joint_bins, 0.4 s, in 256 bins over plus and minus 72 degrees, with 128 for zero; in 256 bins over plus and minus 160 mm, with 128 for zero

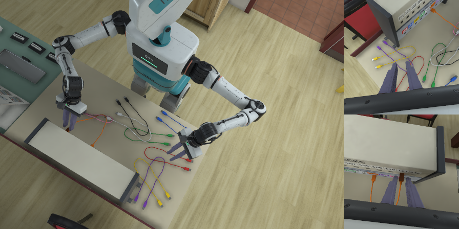R joints 77 33 -63 98 56 -93 52, 599 -149 989, 50 3 -86, 7 -100 0, 24. L joints 118 88 -100 119 100 -75 -1, 445 344 1031, 42 -27 -87, -55 -84 -1, 24. Torso joints 337. Base. Camera 710 347 2099, -38 -10 -92, -54 83 13

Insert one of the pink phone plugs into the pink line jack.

127 141 125 152 122 108 173 47 128 128 128 128 128 128 128 48 127 128 128 128
